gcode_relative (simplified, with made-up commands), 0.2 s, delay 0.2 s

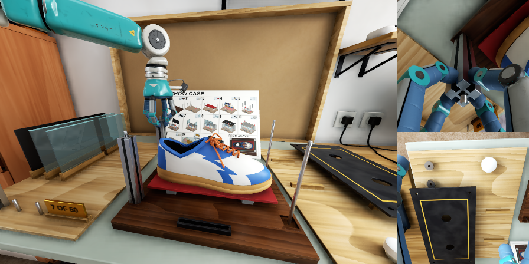R 363 -333 263, 1 -1 -100, 68 73 0, 126, tips 0 -71 123, 96 0 108, 0 71 123, -96 0 109. L 539 214 168, -1 0 -100, 4 -100 0, 17, tips 0 15 121, 15 0 121, 0 -15 121, -15 0 121. Base. Head 12 17. Camera 169 19 264, 94 19 -30, 20 -98 0

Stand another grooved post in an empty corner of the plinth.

T2 G91 G1 X0.0 Y0.0 Z0.0 A0.0 B0.0 C0.0 S22.3
T2 M100 (thumb) 0.0 7.8 2.1
T2 M100 (index) 9.9 0.0 3.8
T2 M100 (middle) 0.0 -8.8 3.1
T2 M100 (ring) -9.8 0.0 3.7
